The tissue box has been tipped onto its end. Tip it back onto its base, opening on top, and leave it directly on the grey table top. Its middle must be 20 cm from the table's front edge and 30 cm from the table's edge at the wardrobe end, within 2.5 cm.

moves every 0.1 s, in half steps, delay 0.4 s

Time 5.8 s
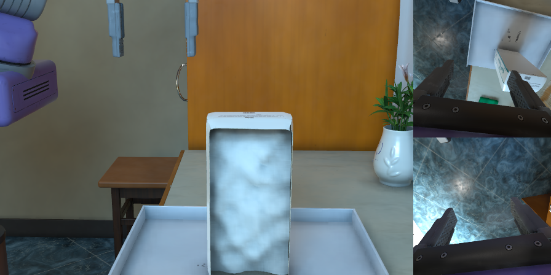C513 R366512433500600500600500494094e326424490 L480517449500600500600500494094e445425506

hold
L504502498500506500500
L511504493502514498500
L519506488504522496500
L524510483505530493500
L528512481507534493500
L530512482507536493500
L528510483505536493500
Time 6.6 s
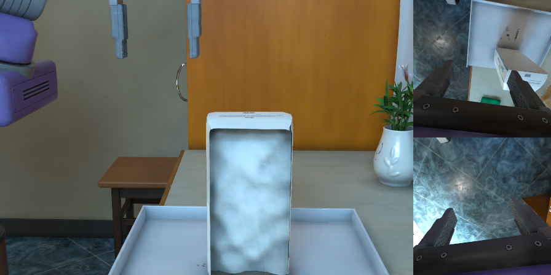C513 R366512433500600500600500494094e326424490 L482518448501600501599499487094e445426505

L528510483505536493500
L526512483505536493500
L526512483505536493500
L526510485507536493500
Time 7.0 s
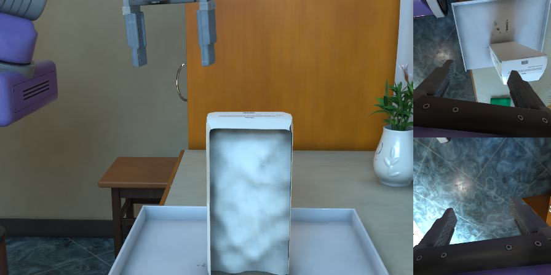C513 R366512433500600500600500494094e326424490 L488520444507600505592496461094e448430499

L526510485507536491500
L524512485505536491500
L522512485505534493500
L522510485505534493500
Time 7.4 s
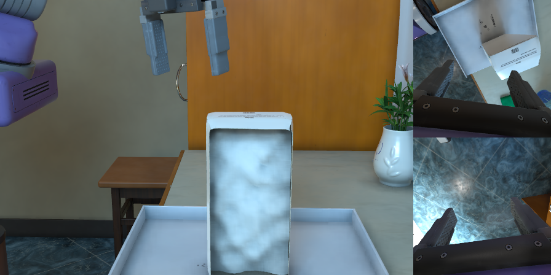C513 R366512433500600500600500494094e326424490 L493523440513599506578494437094e450434495

L522510485505536493500
L523510487505536493500
L523510489507536493500
L521512489507536493500
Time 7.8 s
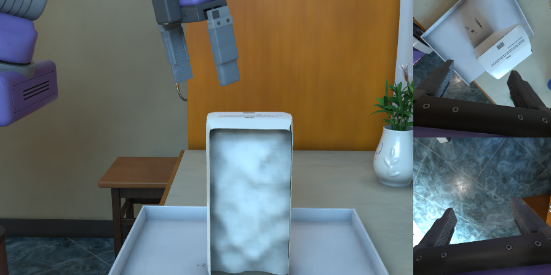C513 R366512433500600500600500494094e326424490 L499525436520598506558493419094e451437492

L521512487505536493500
L519510488505536493500
L517510490505536493500
L515510492505530493500
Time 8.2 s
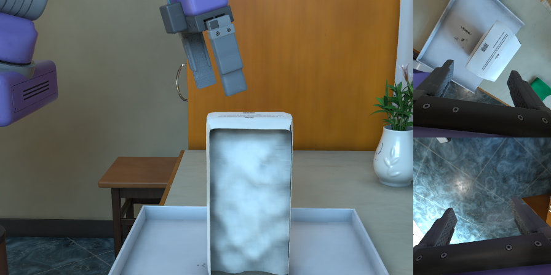C513 R366512433500600500600500494094e326424490 L504527433527596504532495405094e453440490

L513508494504524496500
L507504495502516498500
L504502498502508498500
hold
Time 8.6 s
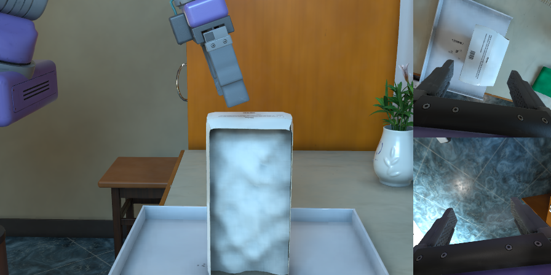C513 R366512433500600500600500494094e326424490 L508530431532595500505498400094e454442489

hold
L500502502
L511514505
L521528506500502500500
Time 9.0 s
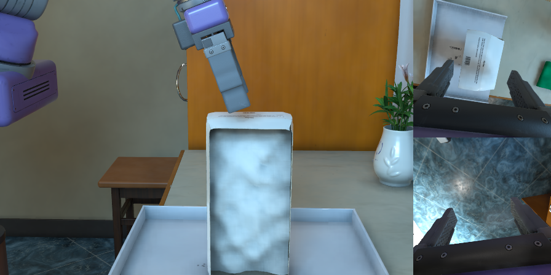C513 R366512433500600500600500494094e326424490 L509531430534594499495500400094e455443489

L523540503
L520546502
L518546500
L516544500500500500497
L514540500
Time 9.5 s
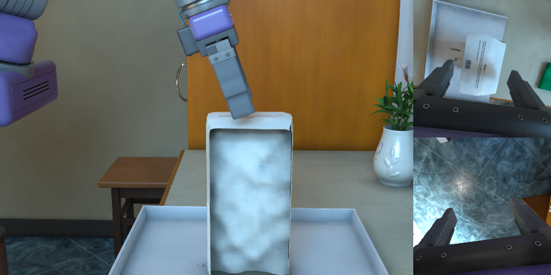C513 R366512433500600500600500494094e326424490 L511534431534594498494500400094e456445489

L512534501
L508518499498500500497
L502506500
L500500500500500500497
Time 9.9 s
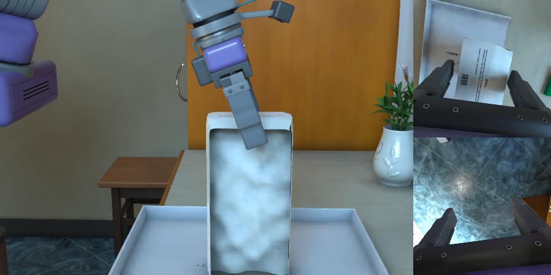C513 R366512433500600500600500494094e326424490 L515544431534594498494501400094e459452486

hold
L500500500500500500497
hold
L500500500500500500497
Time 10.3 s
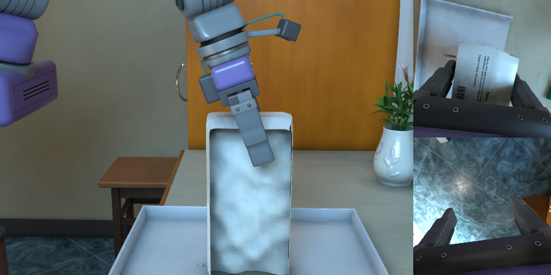C513 R366512433500600500600500494094e326424490 L517549431534594498494500400088e461455485

hold
L500500500500500500497
hold
hold
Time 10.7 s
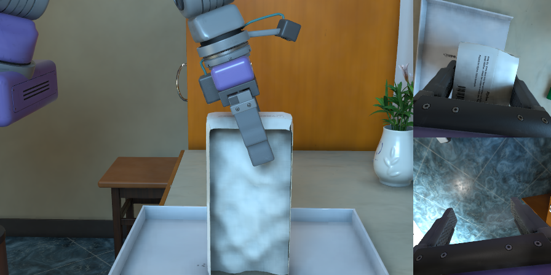C513 R366512433500600500600500494094e326424490 L517548431534594498494500400082e461455485

L500496500
L500480502
L500462504
L499450512
L500452518
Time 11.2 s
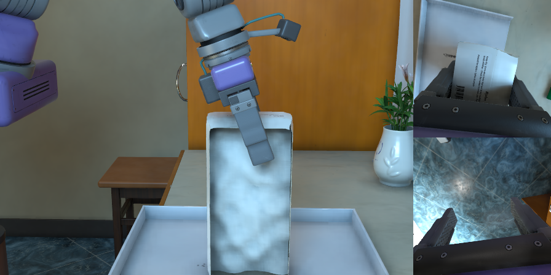C513 R366512433500600500600500494094e326424490 L517548431534594498494500400078e461455485

L502470514
L500490504
hold
hold
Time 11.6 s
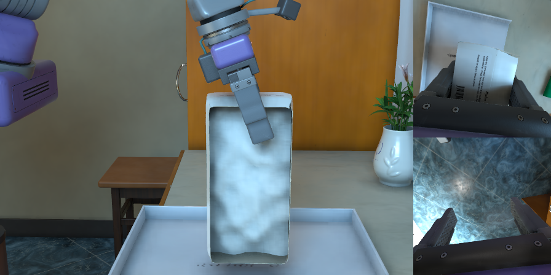C513 R366512433500600500600500494094e326424490 L517540433534594498494500400078e460451487

L509496523496494500500
L518492548492486499500
L527490573486480500500
L531490589484476500500
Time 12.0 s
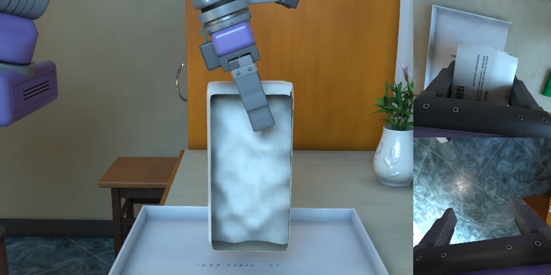C513 R366513433500600500600500494094e326424490 L517538434534594498494500400078e459448489

L532492599484474498500
L528494601481472496500
L524496602481472496500
L522498604481472494500
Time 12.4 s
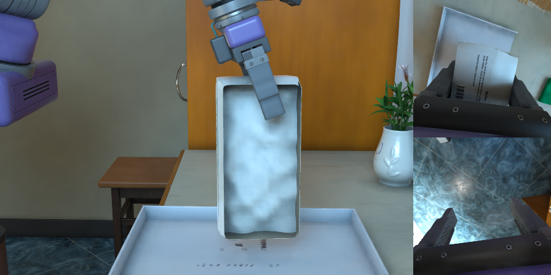C513 R366512433500600500600500494094e326424490 L522537445534594494506492400078e460443496

L518500605481470494500
L514502605483470494500
L512504603483470492500
L508506602483470490500
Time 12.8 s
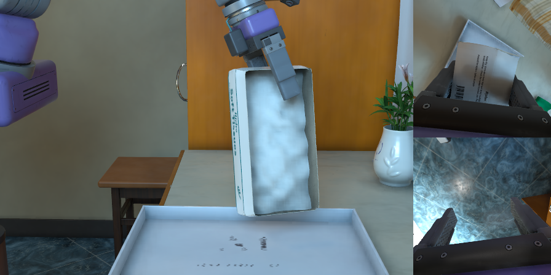C513 R366512433500600500600500494094e326424490 L529536467539591488526477406078e459436508

L506508598482470488500
L503508594484470488500
L501510591484470488500
L498512587484470488500
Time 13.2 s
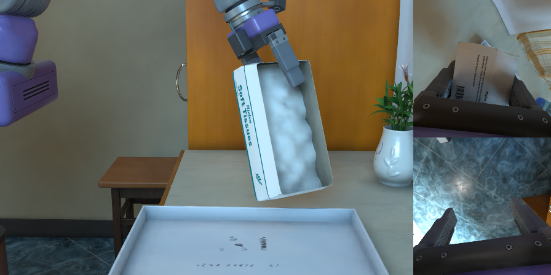C513 R366512433500600500600500494094e326424490 L532537490547587485544462419078e457431517

L494516583486470486500
L491522580486472484500
L486542566486478482500
L480560553485482480500e552554514
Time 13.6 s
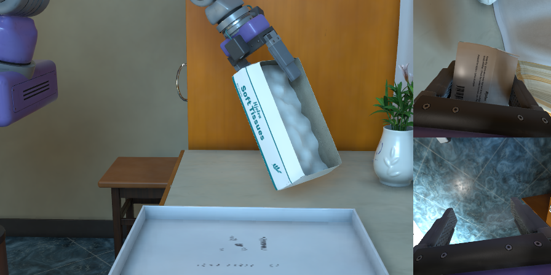C513 R366512433500600500600500494094e326424490 L533539511558580486557448436078e457430522

L480562537488488481500e554562516
L484554522490496485500e548560510
L487544512493500489500
L489534507493500493500
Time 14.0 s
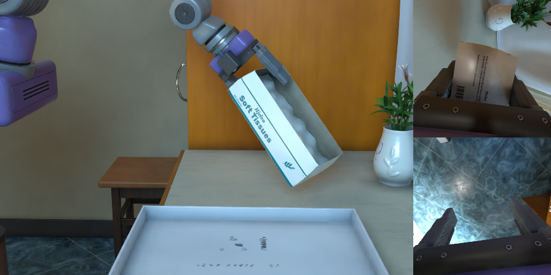C513 R366512433500600500600500494094e326424490 L531546527571570490560434455078e461434524

L494516503
L498506500
hold
hold
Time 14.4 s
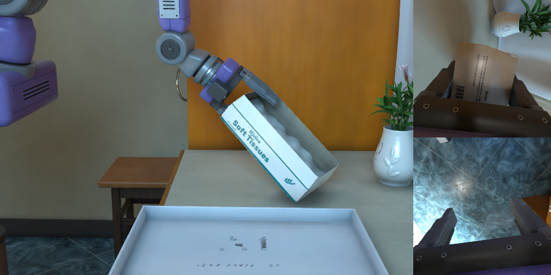C513 R366512433500600500600500494094e326424490 L527558532578562488554425462078e472447526

L489522507500500500516
L476544515
L466560522
L463566525
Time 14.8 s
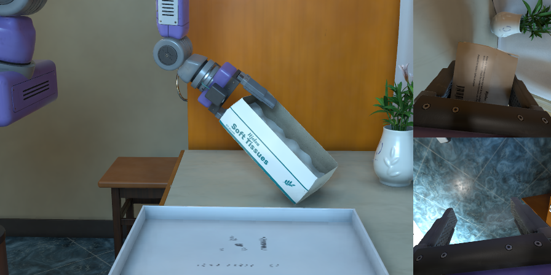C513 R366512433500600500600500494094e326424490 L527559532579560487553423464078e474450527

L463564525
L463554525
L466546522
L472540519e510546519
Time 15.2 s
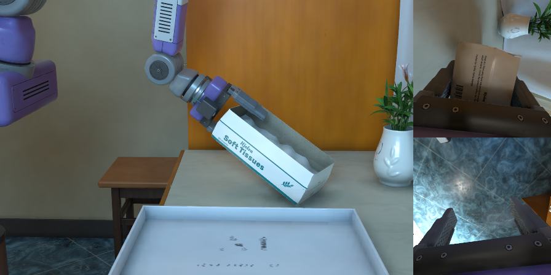C513 R366512433500600500600500494094e326424490 L522568536579559487552422464088e478458528

L474528517e506532519
L474516515e504520516
L474506515
L476498517
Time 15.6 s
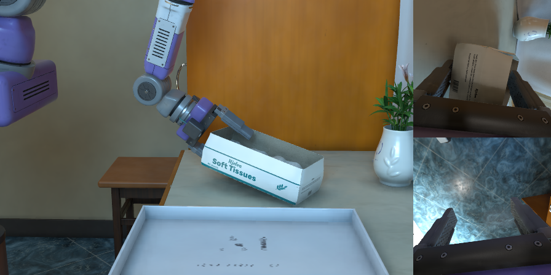C513 R366512433500600500600500494094e326424490 L514580541579560487552423464094e483472531

L474484517
L470470520
L470448522
L470434520
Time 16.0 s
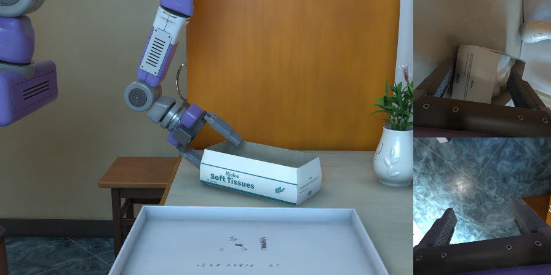C513 R366512433500600500600500494094e326424490 L509583545579560487553423464094e484477535

L474436517
L480452515
L489474507
hold
